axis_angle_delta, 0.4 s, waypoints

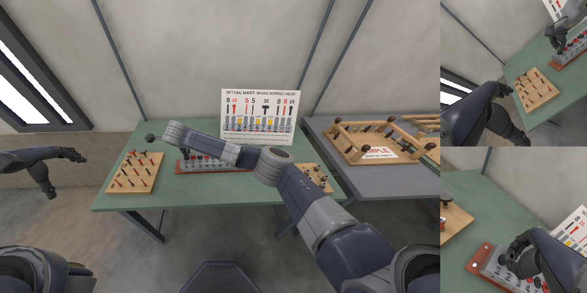R 569 155 110, 0 0 -100, 100 4 0, 8, tips 14 33 124, 24 58 126, 6 53 125, -10 43 56, -22 42 51. L 349 439 254, 0 0 -100, -100 0 0, 96, tips 15 12 123, 21 -106 124, 4 -106 125, -13 -107 122, -28 -104 102. Base. Head 0 46. Camera 114 2 615, 70 0 -72, 0 -100 0

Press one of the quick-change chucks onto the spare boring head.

right position: -0.2 0.0 -1.6; gripper: 0.0; thumb: 0.2 1.3 -0.4; index: -0.2 -1.2 -0.4; middle: 0.0 -0.1 -0.1; ring: 0.0 -0.1 0.0; little: 0.0 0.0 0.0
left position: 0.0 0.0 0.0
base: 0.0 0.0 0.0
